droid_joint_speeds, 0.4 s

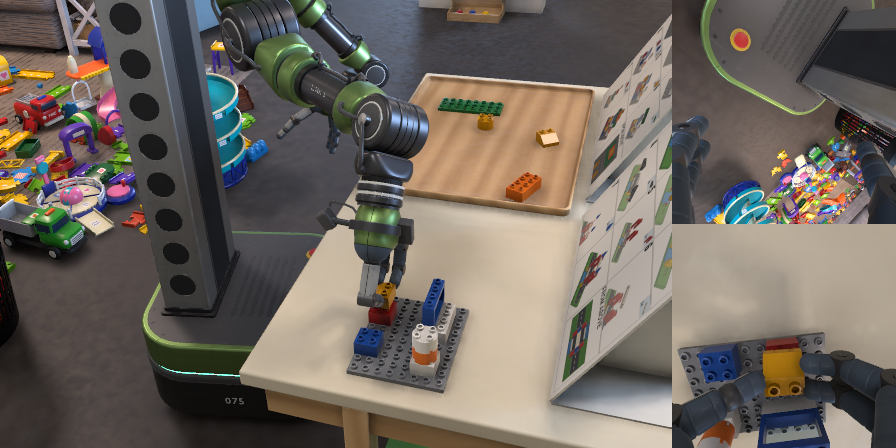R joints 50 24 67 -30 -70 -122, 415 -686 797, 2 5 -100, 21 98 5, 26, tips 0 -22 129, 12 21 130, -12 21 130. L joints 11 0 40 12 -108 18, 142 210 557, -50 -10 -86, -74 -47 48, 126, tips 0 75 145, 12 -74 147, -12 -74 147. Torso joints 635. Base. Camera 505 -1519 1478, -14 82 -56, 99 13 -6

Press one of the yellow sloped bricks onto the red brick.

[-0.04, -0.02, -0.02, -0.08, 0.06, 0.02, 0.92, 0.000, 0.000, 0.000, 0.000, 0.000, 0.000, 0.000, 0.000, 0.000, 0.00, 0.00, 0.00, 0.00, 0.00, 0.00, 0.00, 0.000, 0.000, 0.000, 0.000, 0.000, 0.000, 0.000, 0.000, 0.000, 0.000, 0.000, 0.000, 0.000]
